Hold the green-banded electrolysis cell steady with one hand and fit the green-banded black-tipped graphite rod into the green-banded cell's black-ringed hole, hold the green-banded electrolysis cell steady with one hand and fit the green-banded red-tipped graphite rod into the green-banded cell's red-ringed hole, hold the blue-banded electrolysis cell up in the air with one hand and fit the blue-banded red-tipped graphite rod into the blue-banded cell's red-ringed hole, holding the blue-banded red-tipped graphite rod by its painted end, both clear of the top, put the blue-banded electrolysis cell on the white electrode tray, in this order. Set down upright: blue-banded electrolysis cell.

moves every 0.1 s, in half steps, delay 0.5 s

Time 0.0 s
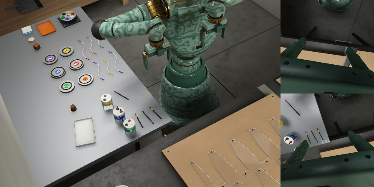C549 R494811561499600500591501542110e429774587 L564807590500600500591500543110e630747619

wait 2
R500500496501500498500
R499502488502498496500
R499502481501496494500
R497504476500496491500 L499498502
R493508469500494491500e496518500
R490510463501494489500e496522500
R482512457501494489500e494522503
R473514452498496490500e491522509
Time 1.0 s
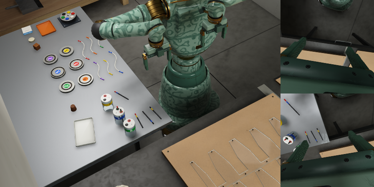C549 R493812560500600501590499543110e429774587 L564807590500600500591500543110e630747619

R463516449497496489500
R453518448496496491500
R443520450494498495500
R432522453493500496500e488512519
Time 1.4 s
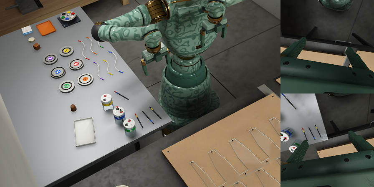C549 R492814552509600502588491547110e428779588 L564807590500600501591500542110e630747619

R424520456493500501500e487510520
R418518462492500503500e488512519
R416516467491500504500
R417512473492498507500
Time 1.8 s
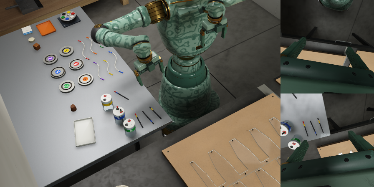C549 R484817541515599502585486550110e426782590 L564807590500600500591500543110e630747619

R422508477493498510500
R430504483493500510500
R439500486494498511500
R451498490495498509500
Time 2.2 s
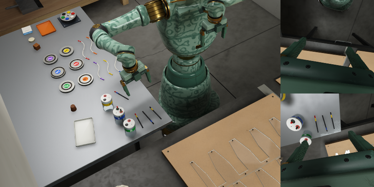C549 R468822532517599497585487551110e424785594 L564807590500600500591500543110e630747619

R464498495496500507500
R479498498
R494498499499500502500
R500498500
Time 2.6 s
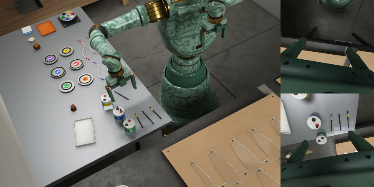C549 R449824526511599492585495553110e422787597 L564807590500600501591500543110e630747619

hold
hold
hold
hold
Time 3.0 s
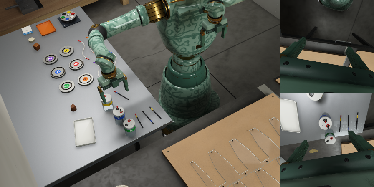C549 R442824525507599490584499554110e422788598 L564807590500600501591500543110e630747619

R499498502
R499496502
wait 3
R499528502500500500466
R496558503
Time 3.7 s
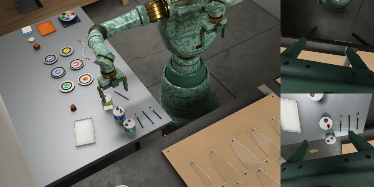C549 R442824525506599490584500554110e422788598 L564807590500600501591500543110e630747619

R496578503
R497588501
R500596500499500502500
R500592500
R501576498
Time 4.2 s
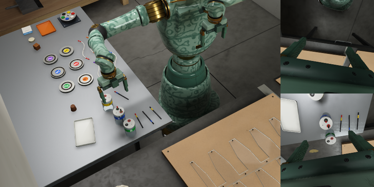C549 R442828525506599490584500554083e421789599 L564807590500600501591500543110e630747619

R502556496
R501528498
hold
hold
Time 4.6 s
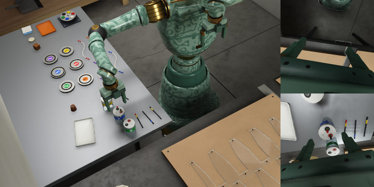C549 R441846525506599491584500554076e421790600 L564807590500600500591500543110e630747619

R500498500500500500460
R500500500500500500460
R500500500500500500460
R499500502500500500490
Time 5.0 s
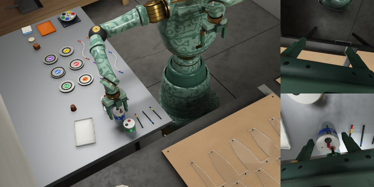C549 R441858524506599491584500554076e422790599 L564807590500600501591500543110e630747619

R501496503500500500490
R502474501500500500490
R511452501500496500500
R541452508500486500500
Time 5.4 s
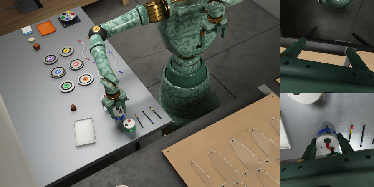C549 R441858524506599490584500554055e422789599 L564807590500600501591500543110e630747619

R572466513500478500500
R591484516500472500500
R599496518501468498500
R601500519501466498500
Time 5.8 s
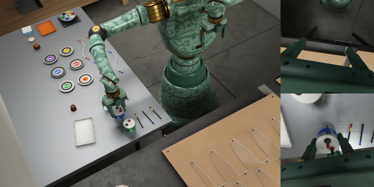C549 R442855524506599490584501554055e421790599 L564807590500600501591500543110e630747619

R601500519501466498500
R601500519500468500500
R603502518500468500500
R602502517501466498500e537474447
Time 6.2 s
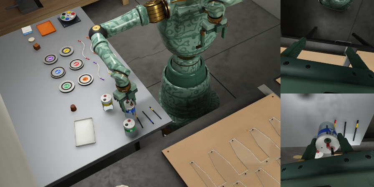C549 R458849527507599491573501568055e422788597 L564807590500600501591500543110e630747619

R601500519501466498500e542470445
R601498519498468499500e552474444
R601500519500468500500e556476444
R601502519501466498500e565476444
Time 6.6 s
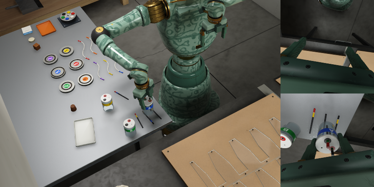C549 R480849531509599494553501585055e427784589 L564807590500600501591500543110e630747619

R599502518501466498500
R602500517499468497500
R602500517498468499500
R599500518498468499500
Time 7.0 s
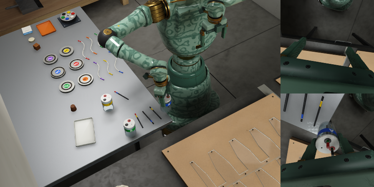C549 R503850535510599496530501595055e436779577 L564807590500600501591500543110e630747619

R601500519501468498500
R599500518501468498500
R599500518498468499500e590498475
R601500519499468497500e596500480
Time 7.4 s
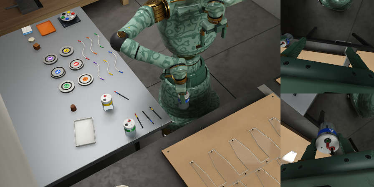C549 R528851539511599500502500600055e457774562 L564807590500600501591500543110e630746619

R602500517499468497500
R599498518499468497500
R597500517498468499500
R597500517498468499500
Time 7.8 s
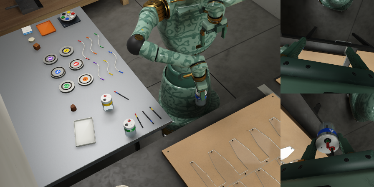C549 R547851542511599502480500598055e472774556 L564807590500600501591500543110e630746619

R599504518499468497500
R594520515499470497500
R581538513498474499500
R553558507498482499500e560542520
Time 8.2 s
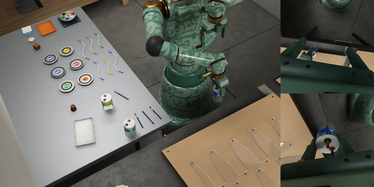C549 R572852547510599505453500588055e498776553 L564807590500600501591500543110e630747619

R526570502
R507564499499498497500
R501552498
R499536497
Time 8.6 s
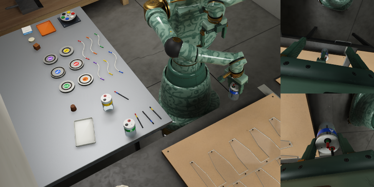C549 R590855550508599508436499577055e514781555 L564807590500600501591500543110e630747619

R498524499
hold
hold
R498502499
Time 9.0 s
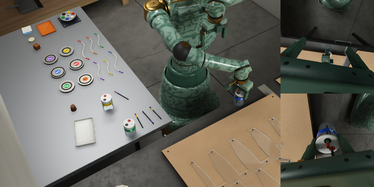C549 R596869551509599508431500573055e523791559 L564807590500600501591500543110e630747619

hold
R498504499499500502521
hold
hold
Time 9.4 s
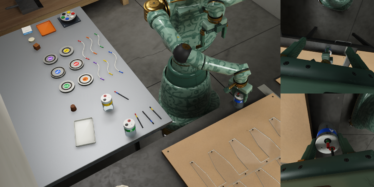C549 R596873551509599508431500573055e524795560 L564807590500600500591500543110e630747619

hold
R498492499
R498472499
R495450497
R489436494498500499500
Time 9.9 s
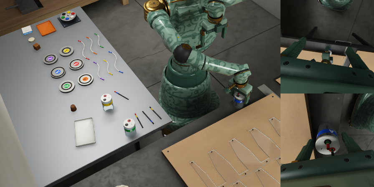C549 R596874551508599508431500573076e524795560 L564807590500600501591500543110e630747619

R481430490496496500500e475448487
R449452476486492502500
R421480461475486500500
R408494456470482500500
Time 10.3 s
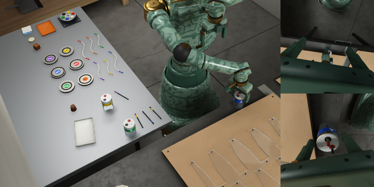C549 R595870550508599508431500573076e524793559 L564807590500600501591500543110e630747619

R407500458470484502500
R403500461469484504500
R401500464468484506500
R401498469469484507500e412486504
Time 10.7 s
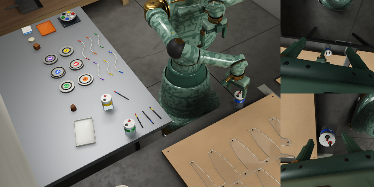C549 R585858545509600497427509568076e511782555 L564807590500600500591500543110e630747619

R399498470469484507500e414490509
R397498473469484507500
R397496473469486508500
R398496476468486510500
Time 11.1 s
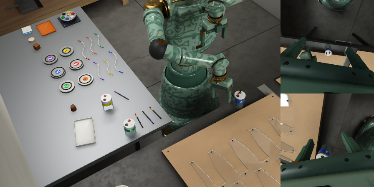C549 R564858536509596474419522554076e491779553 L564807590500600501590500543110e630747619

R399496477469486511500
R398496478469488511500
R397496478469488511500e402534557
R397494478470488514500
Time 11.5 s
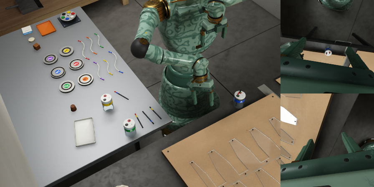C549 R544857531509589456413528539076e475778555 L564807590500600501591500543110e630747619

R396494479470490514500
R397494480468492513500
R396492484468492515500
R396492486469492516500
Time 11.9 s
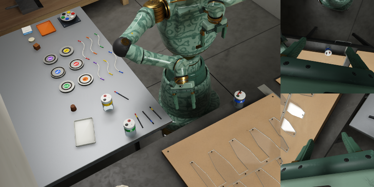C549 R521856526509577437407529523076e454782563 L564807590500600501591500543110e630747619

R396492488471492516500
R396490491471492516500
R395488494469494516500e464494574
R396488500472496515500e472488562
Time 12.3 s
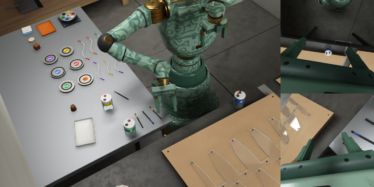C549 R499855521507562422403523509076e434787579 L564807590500600501591500543110e630747619

R402490501474496516500e483484550
R420492501477496513500e490486531
R444492500482498509500e493490519
R470494500e497496510
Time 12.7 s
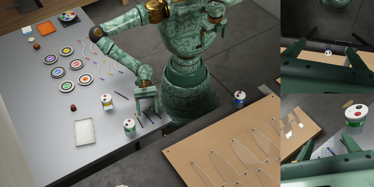C549 R475853519506544411401512499076e422789598 L564807590500600501591500543110e630747619

R493496501497500501500e498498504
hold
hold
R499500502
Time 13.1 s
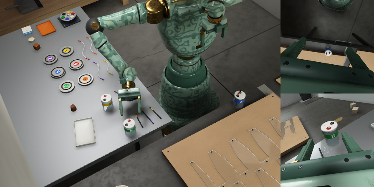C549 R455852519505527404400500495076e418785610 L564807590500600501590500543110e630747619

hold
R503506490 L507508495498502499460
R507516470 L518524482496508500460
R510524451 L531540467494514499460
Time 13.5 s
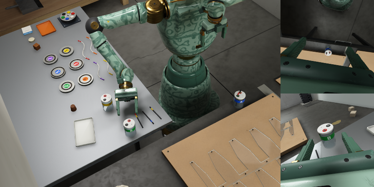C549 R454851519505526404400500494076e417785610 L564807590500600501591500543110e630746619

R509526444502500501500 L545554453489520499460
R505520446 L549562449488522498460
R504512457 L549562449488522498488
R503508472500500500460 L547562448488522498500
R501502489500502500460 L548564446488522498500e534576500
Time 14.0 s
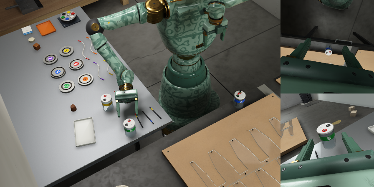C549 R454853516505526404400500494076e419786606 L565809588500600499592500540071e631749618

R498498499500502500460 L550564447488522498500e532578503
R500498500500500500490 L550564447488522498500
R500498500500500500490 L547562448486522497500
R499498502500500500490 L547562448486522497500
